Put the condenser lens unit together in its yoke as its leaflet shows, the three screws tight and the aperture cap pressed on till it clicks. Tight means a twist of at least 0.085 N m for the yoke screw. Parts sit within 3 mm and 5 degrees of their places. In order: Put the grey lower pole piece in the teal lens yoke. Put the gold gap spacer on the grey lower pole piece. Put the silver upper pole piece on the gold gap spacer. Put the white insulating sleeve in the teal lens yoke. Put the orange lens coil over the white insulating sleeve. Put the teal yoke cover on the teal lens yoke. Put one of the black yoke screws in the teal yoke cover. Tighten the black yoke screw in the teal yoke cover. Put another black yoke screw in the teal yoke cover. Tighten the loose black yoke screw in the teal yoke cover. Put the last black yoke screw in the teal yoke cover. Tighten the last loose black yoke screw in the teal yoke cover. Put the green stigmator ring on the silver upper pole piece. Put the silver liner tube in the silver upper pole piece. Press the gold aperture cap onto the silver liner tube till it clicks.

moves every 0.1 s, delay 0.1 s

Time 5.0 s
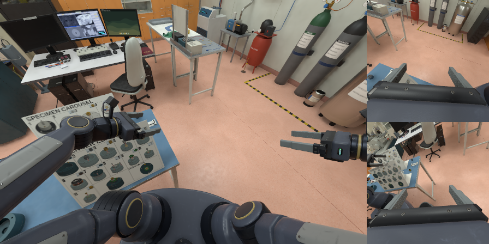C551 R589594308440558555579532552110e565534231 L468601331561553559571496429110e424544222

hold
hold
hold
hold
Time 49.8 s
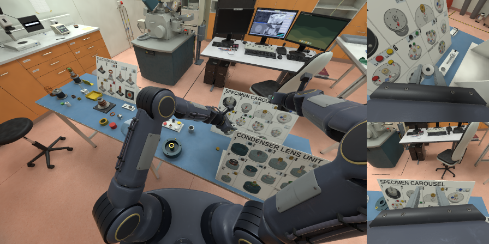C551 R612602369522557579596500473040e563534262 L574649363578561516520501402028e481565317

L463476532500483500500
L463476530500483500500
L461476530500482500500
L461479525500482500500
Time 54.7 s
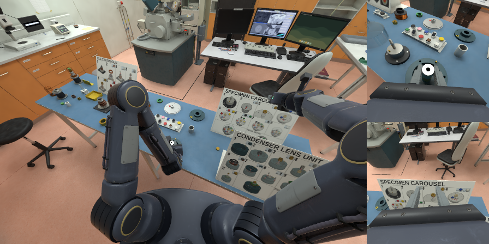C551 R612602369522557579596500473040e564534262 L483667345491560580599500511028e460563322

hold
L499500499500500500515
L499500499500500500512
hold
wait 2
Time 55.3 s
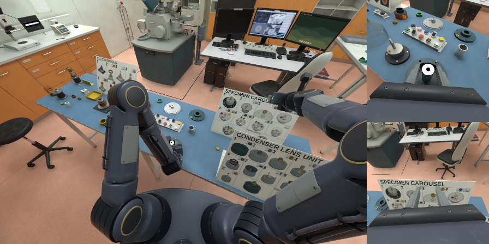C551 R612602369522557579596500473040e564534262 L483667345491560580599500511043e460563322

L500499499
L500496499
L500486500
L500476500
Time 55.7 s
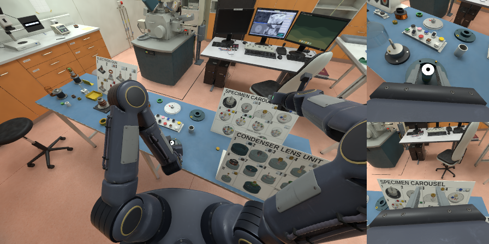C551 R612602369522557579596500473040e564534262 L483666345491560580599500511040e459563322

L502470501
L507471507500500500521
L518480520499500500500
L527491531
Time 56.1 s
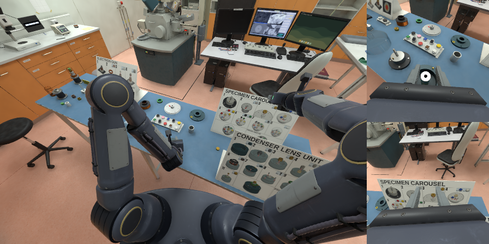C551 R612602369522557579596500473040e564534262 L485655346491560580599500511040e453552312

L533500536499501500500
L535504537499501500500
L534505538499500500500
L533508536
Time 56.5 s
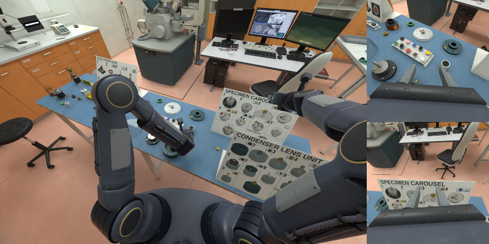C551 R612602369522557579596500473040e563534262 L499654362491562578599501511061e458554314

L530514532499500499500e518524520
L524520526
L512525514
L505524504
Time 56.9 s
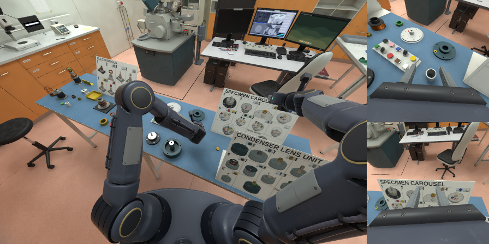C551 R612603369522557579596500473040e564534262 L512660376491563577599500511061e466564322

L500514499
hold
L499500499500501500500
hold
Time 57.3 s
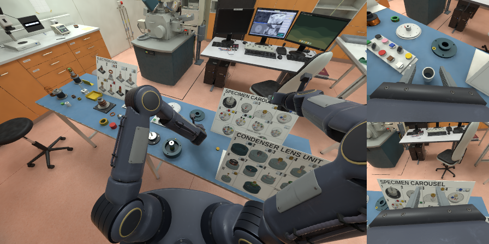C551 R612603369522557579596500473040e564534262 L513667377491563577599500511061e469569325

hold
L500508502
L502516504501499500500
L501520503
